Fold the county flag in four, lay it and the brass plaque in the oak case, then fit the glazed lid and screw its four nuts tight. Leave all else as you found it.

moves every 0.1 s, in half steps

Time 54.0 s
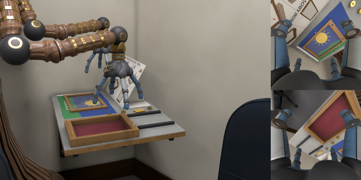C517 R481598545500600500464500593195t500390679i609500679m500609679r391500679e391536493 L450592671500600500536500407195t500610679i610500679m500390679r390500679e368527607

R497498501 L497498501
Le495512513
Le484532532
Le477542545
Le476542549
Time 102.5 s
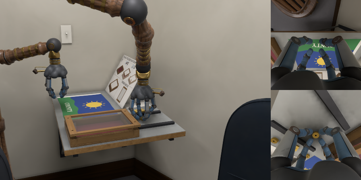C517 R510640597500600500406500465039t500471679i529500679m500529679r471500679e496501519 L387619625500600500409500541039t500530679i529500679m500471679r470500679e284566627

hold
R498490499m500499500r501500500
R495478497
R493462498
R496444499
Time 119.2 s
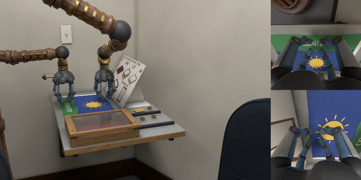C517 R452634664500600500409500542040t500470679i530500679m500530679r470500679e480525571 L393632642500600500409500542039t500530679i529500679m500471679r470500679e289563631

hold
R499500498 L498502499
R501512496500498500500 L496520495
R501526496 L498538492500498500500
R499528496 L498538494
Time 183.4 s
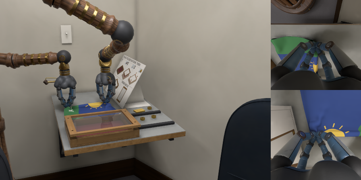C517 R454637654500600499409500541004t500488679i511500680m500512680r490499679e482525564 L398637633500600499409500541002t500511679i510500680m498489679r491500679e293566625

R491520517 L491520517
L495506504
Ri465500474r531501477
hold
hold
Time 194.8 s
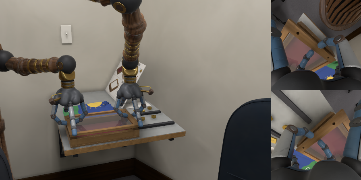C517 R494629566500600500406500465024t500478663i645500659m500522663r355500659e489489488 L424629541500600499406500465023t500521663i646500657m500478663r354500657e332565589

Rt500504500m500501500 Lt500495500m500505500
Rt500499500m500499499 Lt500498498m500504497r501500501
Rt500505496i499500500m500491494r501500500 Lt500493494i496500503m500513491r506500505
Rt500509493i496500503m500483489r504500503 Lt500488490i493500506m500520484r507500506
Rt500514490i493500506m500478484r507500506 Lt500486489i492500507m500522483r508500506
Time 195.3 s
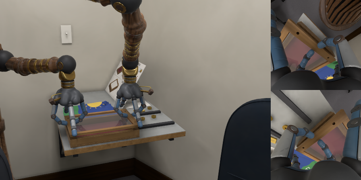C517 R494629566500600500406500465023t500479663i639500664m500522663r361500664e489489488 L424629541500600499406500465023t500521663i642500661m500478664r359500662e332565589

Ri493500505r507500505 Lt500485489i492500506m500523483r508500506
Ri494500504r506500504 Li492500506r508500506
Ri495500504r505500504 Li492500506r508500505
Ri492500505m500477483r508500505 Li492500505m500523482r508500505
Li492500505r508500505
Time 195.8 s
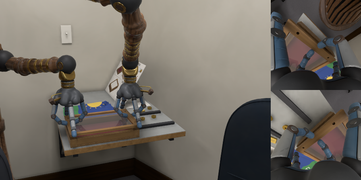C517 R494629566500600500406500465023t500479663i629500671m500522663r371500671e489489488 L424629541500600499406500465023t500521663i629500671m500478664r371500670e332565589

Li495500503r508500505
R498492499i495500503r505500502 L498492499i494500503r509500505
R496478499i495500502r505500502 L495478497r509500504
R482466497i496500502r505500502 L482466495
R463462495i497500501r507500503 L460464493i495500502r507500503e484508509
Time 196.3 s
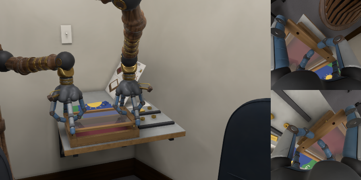C517 R491624566500600500406500465023t500479663i623500674m500521664r377500674e489487487 L422624540500600499406500465023t500520664i623500674m500478664r378500674e331565590

R450468515i495500502 L450472513
R451482553 L449484551i494500503
R456496582i494500503r507500503 L454496581i493500503
R461502598 L461502593
R463504599 L463504597
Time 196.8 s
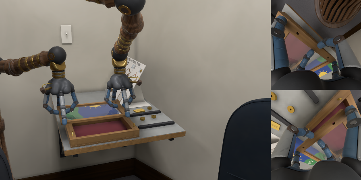C517 R480622581500600500406500465023t500479663i622500674m500521664r378500674e493491498 L411622555501600499406500465023t500520663i622500674m500478664r378500674e316572595

R465504597 L463506597
R462502595 L461506593502500501500
R462500595 L462504595e457510515
R462502595 L460504596e461508516
R463504597 L463504597
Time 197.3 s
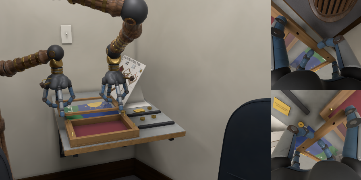C517 R470624611500600500406500465023t500479663i622500674m500521664r378500674e496501522 L401623585501600499406500465023t500520663i622500674m500478664r378500674e300576597

R465502597 L463504597
R465502597 L463506597
R464502595 L463504597
R463502597 L460504596
R463500597 L461504598
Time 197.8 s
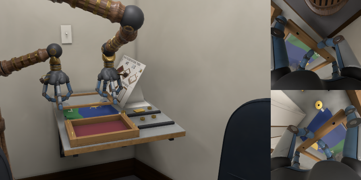C517 R461625638500600499406500465023t500479663i622500674m500521664r378500674e494509548 L391625612501600499406500465023t500520664i622500674m500478664r378500674e291578598

R463502597 L463504597
R464502595e471514597 L463504597e483490534
R464502595 L463504597
R465502597 L461504598
R464502595 L462502595
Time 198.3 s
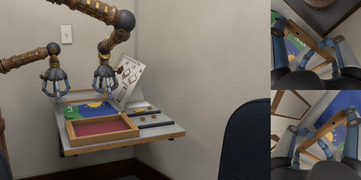C517 R451627665500600499406500465023t500479663i622500674m500522664r378500674e485513573 L382627639501600499406500465023t500520664i622500674m500478664r378500674e285577604

R464500595 L463502597
R465500597e444508592 L461502598
R463506593e440506591 L463508593
R467512585 L465514586
R476526564 L474526564
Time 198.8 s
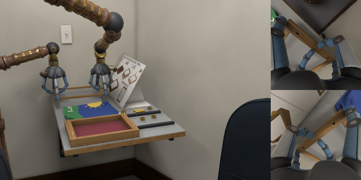C517 R442630690500600499406500465023t500479663i622500674m500522664r378500674e470516597 L373630664500600499406500465023t500520664i622500674m500478664r378500674e282573614

R485542534 L484544536
R495550512 L493550512
R498544501 L496546501
R499534496 L498536499
R499526496 L497526497
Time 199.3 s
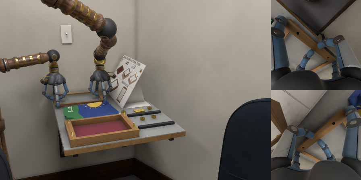C517 R441643693500600500406500465023t500479663i622500674m500521664r378500674e461523602 L372642667500600499406500465022t500520664i622500674m500478664r379500674e282573614

R499514498 L498516499
hold
R499498498
L499498496
hold
R498496499
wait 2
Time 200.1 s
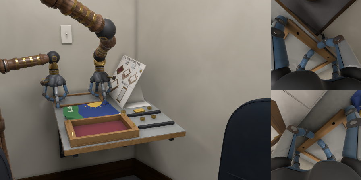C517 R441644693500600500406500465023t500479663i622500674m500521664r378500674e460525602 L372644667500600499406500465022t500520664i622500674m500478664r379500674e282574614

Lt500486489m500524480
Rt500508494i497500502m500485490r504500502 L498500499t500491494i496500502m500515489r504500502
Rt500501499i499500500m500497499r501500500 Lt500498499i499500500m500503498r501500500
Rt500499500i499500500m500501500r501500500 Lt500501500i499500500m500499500r501500500
R499498498t500498500i499500500m500502500r501500500 Lt500502500i499500500m500498500r501500500
Rt500497500m500503500r501500501 Lt500503500i499500501m500497500r501500501
Rt500497500m500504500 Lt500504500i499500501m500496500
Rt500493500i505500497m500507500r496500498 Lt500507500i504500498m500493500r496500498
Ri514500492m500506499r487500493 Lt500507499i513500493m500494499r484500490
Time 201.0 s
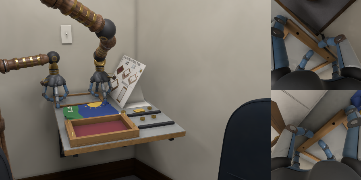C517 R441644693500600500406500465031t500475663i623500673m500526664r376500673e460525602 L372644667500600500406500465032t500525664i624500673m500474664r377500673e282574613

Ri521500486r482500488 Li518500488r482500488
Ri517500488r485500489 Li516500489
Ri510500492r489500491 Li507500494r491500493
Rt500500499i505500496 Li505500496r494500496
R498494499i503500497 L498494499i505500495
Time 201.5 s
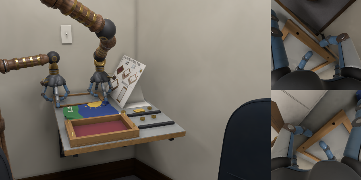C517 R441644693500600500406500465040t500470663i644500659m500530663r356500659e460525602 L372644667500600500406500465041t500530663i642500661m500470663r357500660e282574613

R498484499r498500499 L498484499r497500498
R499472498 L498472499
R499456496i501500499 L497456497i505500496m500501500
R495444485500504500500 L493444492500502500500i505500496
R490436453498510501500e546472465 L481438479500510500500
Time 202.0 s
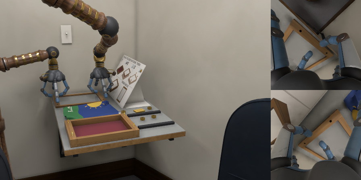C517 R441635692501600500406501466040t500470663i646500657m500530663r354500658e465521599 L372635667501600500406500466040t500530663i643500660m500470663r354500658e282574614

R484436421498518501500e560472444 L471438465500518500500
R480440401498522501500e560480429 L464442457501522502500
R479450402498522501500e550488430 L466452456499524502500
R481464418499518502500e536492445 L472464464499520502500
R485476444497512503500 L480478475499512502500
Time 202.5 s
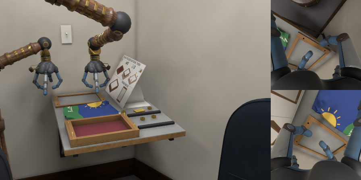C517 R437622671501600501402501482040t500470663i646500657m500530663r354500658e481515581 L364621658501600501402501482040t500530663i646500658m500471663r354500658e277577605

R492490475496506501500
R496498495 L495498497498502501500
hold
hold
hold
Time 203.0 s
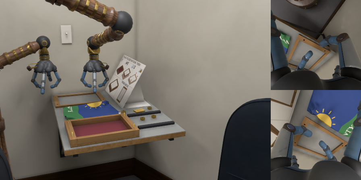C517 R436620666500600500401500486040t500470663i646500657m500530663r354500658e482515579 L363620656500600500401500486040t500530663i646500658m500471663r354500658e276578604

hold
L499500496
L499500496
R498498499
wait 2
Lt500501502i499500501m500498502r501500501
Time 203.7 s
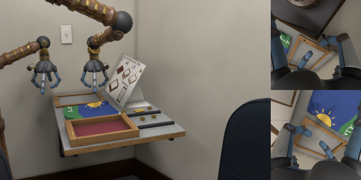C517 R436620666500600500401500486040t500470663i646500657m500530663r354500658e482515579 L363620656500600500401500486040t500530663i646500658m500471663r354500658e276578604

Lt500515511i492500506m500484510r507500506
Lt500542519i480500514m500456519r520500514
Lt500565516i472500518m500440516r529500518
Lt500560505i472500515m500441506r529500515
hold
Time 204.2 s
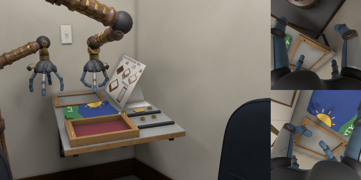C517 R436620666500600500401500486040t500470663i646500657m500530663r354500658e482515579 L363620656500600500401500486173t500599682i616500677m500406682r385500677e276578604

Lt500518496m500477496
hold
hold
hold
Rt500498502i499500501m500502501r501500500
Rt500484511i492500507m500516511r508500506 Lm500499500
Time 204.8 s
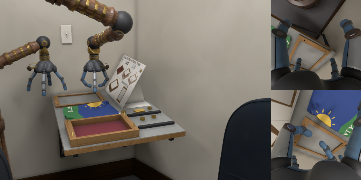C517 R436620666500600500401500486040t500470663i646500657m500530663r355500658e482515579 L363620656500600500401500486195t500610679i610500679m500391679r390500679e276578604

Rt500458519i480500514m500543519r520500513
Rt500435515i470500518m500560516r529500517
Rt500441505i471500515m500558506r528500515
Rt500463498
Rt500482497m500523496
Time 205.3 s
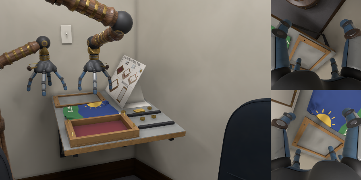C517 R436620666500600500401500486181t500398680i613500677m500598681r387500677e482515579 L363620656500600500401500486195t500610679i610500679m500390679r390500679e276578604

hold
Ri499500501
hold
R500498487500502500500t500507500i494500501m500496500r506500501 L502498499500504500500t500495500i495500500m500505500r505500500
R505498461500510500500t500513500i489500500m500490500r511500500 L513498502500512500500t500490500i489500500m500510500r510500500
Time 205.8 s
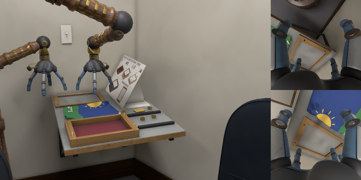C517 R436620666500600500401500486195t500390679i610500679m500609679r390500678e482515578 L363620656500600500401500487195t500610679i610500679m500390679r390500679e276577605

R509498434502516499500i488500500m500488500r513500500 L527498506500520500500t500488500i488500500m500511500r512500500
R514498414502520499500t500508500i490500500m500489500r511500500 L538498509500526500500t500490500i489500500m500511500r511500500
R516498401500524500500t500505500i489500500m500489500r512500500 L545498509500532500500t500493500i489500500m500511500r511500500
R515498397498526501500t500505500i489500500m500489500r512500500e523504409 L545498511500534500500t500495500i489500500m500511500r511500500
R513498398498526501500t500505500i489500500m500489500r512500500e519500411 L548498513501532498500t500495500i489500500m500510500r511500500
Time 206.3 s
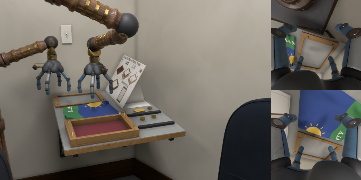C517 R440619642500600501400500507163t500407679i590500679m500590679r411500679e489517555 L374620658499600500401499513165t500594679i590500679m500409679r409500679e281571618

R514500402498526501500t500507500i489500500m500489500r512500500 L555500508501532498500t500494500i489500500m500511500r511500500
R511502407498526501500t500507500i489500500m500489500r512500500 L565500501499534498500t500493500i489500500m500511500r511500500
R506504417498526501500t500508500i489500500m500489500r512500500 L580502495499536498500t500492500i489500500m500511500r512500500
R503506426498526501500t500508500i489500500m500489500r512500500 L589504490499536498500t500491500i489500500m500511500r512500500e565456549
R501506435499526498500t500509500i489500500m500488500r512500500 L592506485501532498500t500491500i488500500m500511500r512500500e571454541
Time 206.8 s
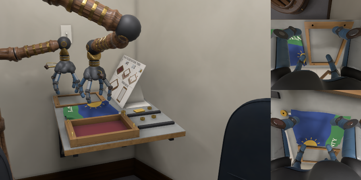C517 R443621618500600501405500532136t500418679i574500679m500574679r428500679e490519530 L394621658498600500411499545138t500583679i574500679m500425679r426500679e295561632

R499504442499524498500t500509500i488500500m500488500r512500500 L588504486501530496500t500491500i488500500m500512500r512500500
R498504446498522501500t500509500i488500500m500488500r512500500 L583504485499530496500t500491500i488500500m500512500r512500500
R499506450498520501500t500509500i488500500m500488500r512500500 L575504486499526496500t500491500i488500500m500512500r512500500
R498508459500518500500t500511500i487500500m500488500r512500500 L562506485501522498500t500489500i488500500m500512500r512500500
R498508471500514500500t500512500i487500500m500487500r512500500 L548508487501518498500t500488500i487500500m500513500r512500500
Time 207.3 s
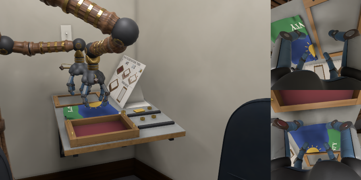C517 R443622605500600500413500549108t500431679i559500679m500558679r444500679e488521515 L415622655499600500424499565110t500570679i559500679m500441679r442500679e314550636

R496508478498512501500t500512500i487500500m500487500r512500500 L538508488501514498500t500488500i487500500m500513500r513500500
R494510487498508501500t500513500i487500500m500487500r512500500 L528510489501510496500t500487500i487500500m500513500r513500500
R493512498499504498500t500513500i487500500m500487500r512500500 L515512489499506498500t500487500i487500500m500513500r513500500
R494514506t500513500i487500500m500487500r513500500 L507514488t500487500i487500500m500513500r513500500
R494512506500500500500t500513500i488500500m500492500r507500500 L504512486t500487500i488500500m500513500r512500500
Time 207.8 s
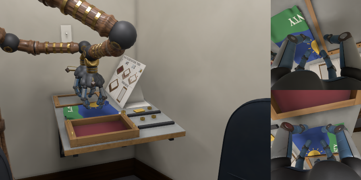C517 R443626602500600500417500556069t500451679i540500680m500539679r461500679e486524513 L424626652499600500431499572071t500550679i540500679m500459680r460500679e321547635

R495512506t500513499i493500499m500493499r506500499 L503512489t500487499i494500499m500507499r506500499
R495510506t500513499i496500499r504500499 L501510489t500487499i495500499m500505499r504500499
R495510506t500504498i492500497m500492497r508500497 L501510491t500498499i495500498m500505498r505500498
R495508506t500501500i499500500m500499500r501500500 L501508491t500494497i486500495m500514495r514500495
R495506506t500503501m500500501r500500501 L500506494t500498500i500500501m500501500r501500500
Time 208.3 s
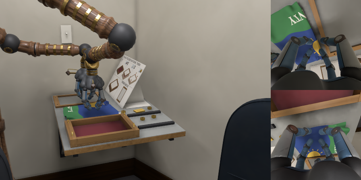C517 R442629604500600500417500556042t500467678i528500678m500528678r472500678e485526515 L425629649499600500431500572044t500535678i529500678m500471678r471500678e323548633

R495504504t500508497i492500496m500492496r508500496 L498506494i503500501
R497504503t500500501i501500500m500501500r499500500 L498504494r493500503
R496504501t500501501i502500501r499500501 L498502494i500500499m500499500r499500500
R496502501t500499502 L499502496t500493497i488500495m500511495r511500495
R496502501 Lt500498501i501500501m500499501r499500501
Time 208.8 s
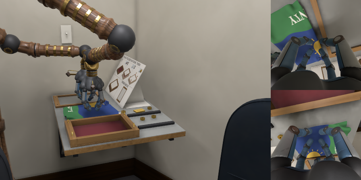C517 R441631605500600500417500556040t500469679i528500678m500528678r472500678e485527517 L425631648499600500431500572040t500532678i528500678m500472678r472500678e323548632

L498500499t500496498i496500498m500505498r505500498
R498500501 L497500497t500502502i507500503m500493503r493500503
hold
hold
hold
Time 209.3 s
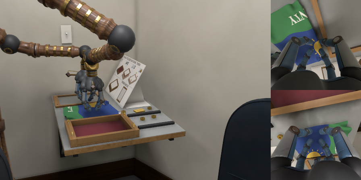C517 R441632606500600500417500556040t500470679i529500679m500530678r471500679e484527517 L425632648499600500431500572038t500530679i528500678m500472678r472500678e323549632

hold
hold
hold
L498498501
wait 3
Le504492507
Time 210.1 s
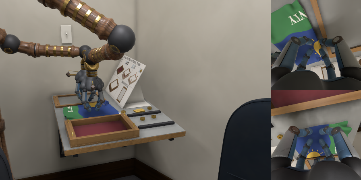C517 R441632606500600500417500556040t500470679i529500679m500530678r471500679e484527517 L425632648499600500431500572040t500530679i529500679m500471679r471500679e323548632

Le504480520
Le504472528
Le506468527
Le506466527
L498496501e509462529
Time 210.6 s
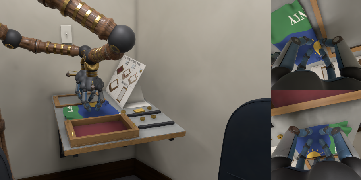C517 R441631606500600500417500556040t500470679i529500679m500530678r471500679e484527517 L425632648499600500431499572040t500530679i529500679m500471679r471500679e323542639

Le511462528
Le512462526
Le513462521
Le510472514
hold
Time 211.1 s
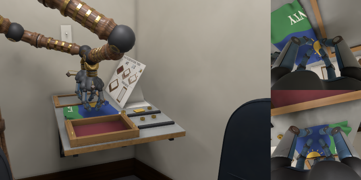C517 R441632606500600500417500556040t500470679i529500679m500530678r471500679e485527517 L426632648499600500431499572040t500530679i529500679m500471679r471500679e325533646

hold
hold
R495520506 L500520492499500498500
R493542511 L502540485
R492542509 L502540485
R495528506 L501528491
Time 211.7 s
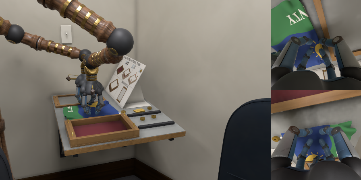C517 R441638607500600500417500556040t500470679i529500679m500530678r471500679e483531520 L426637646500600499431500572040t500530679i529500679m500471679r471500679e326536643

R496520501 L499522496
R498516499 L497516497
R498508499 L497508497
R498502499
hold
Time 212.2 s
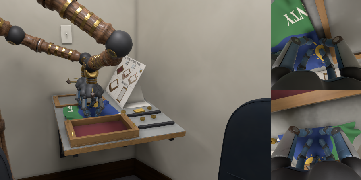C517 R440642608500600500417500556040t500470679i529500679m500530678r471500679e482533521 L426642646500600500431500572040t500530679i529500679m500471679r471500679e327537641

Rr499500500 L498500499i501500500
hold
Ri502500501
L498500499
R499502498 L498502499
R499504498 L498504499
Lr499500501
L498504499i501500501m499499501
R498504501i503500501 L498506499m499498501
Lr498499501
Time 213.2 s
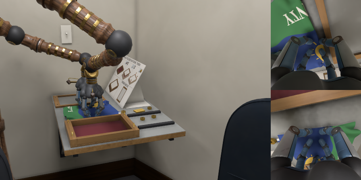C517 R440642608500600500417500556040t500470679i529500678m500530678r470500679e482533521 L427642646500600500431501572039t500530679i529500679m500471679r471501679e328537640

hold
Rr499500501
R499504498i503500502
Lr497499501
Rt500505500i497500501m500496501r504500501 Lt500495500i496500501m500504501r504499501
R498504501i496500500 L497506497i496500500m500504500
Rt500505500i496500500m500496500r505500500 Lt500495500i495500500m500505500r505500500
R498504501t500505500i496500500m500494500r506500500 L497506497t500495500i495500500m500506500r505500500
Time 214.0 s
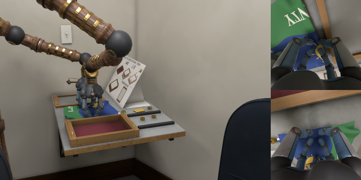C517 R440642608500600500417500556031t500476679i525500678m500526679r475500679e482533521 L427642645501600500431501572030t500525679i525500679m500475679r476500679e328537640

R498504501t500505500i496500501r505500500 L496504495t500495500i495500500r505500500
Rt500505500i496500501m500495500r505500500 Lt500495500i496500500m500505500
R498506499t500505500i496500501m499494500r506500500 L495506497t500494500i495500500m500506500r505500500
R498506499t500505500i495500500m499494499r503500499 Lt500495500i495500500r505500500
R498504499t500505500i495500500m499493499r501500499 L495506497t500494500i495500500m500500499r505500500
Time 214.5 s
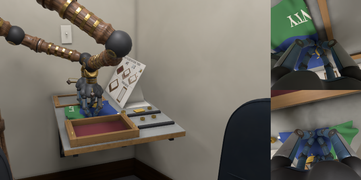C517 R440642609500600500417500556019t500482679i520499679m501521680r479500680e482533521 L427642645501600499431501572017t500517679i519500679m500480679r482500679e328537640

R498506501t500506500i494501500m499493499 Lt500494500i494500500r505500500
Rt500506499i495501500m499493499 L496506499t500494500i494500500m500498500r505500500
Rt500506499i495501500m500499499 Lt500494499i494500500r505500500
Rt500506500i494501500m500500499 Lt500493499i494501499r501500499
R501504498i499501499 Lt500493499i498501499
